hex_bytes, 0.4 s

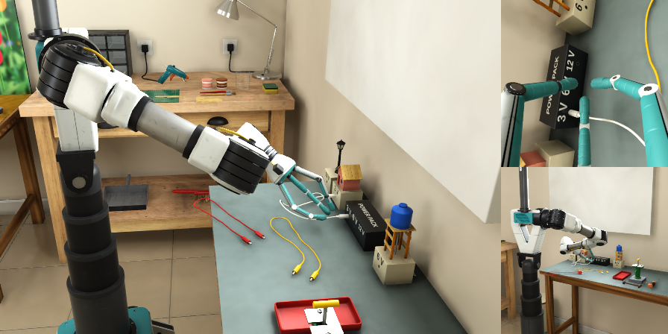R 214 631 1101, 73 57 -38, -50 82 26, 22, tips 0 -18 199, 15 9 199, -15 9 200. Camera 703, 0 41 91, 100 -1 0

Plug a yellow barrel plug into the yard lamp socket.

9BE76C82169DA99A13DF6800800800800800800800800800
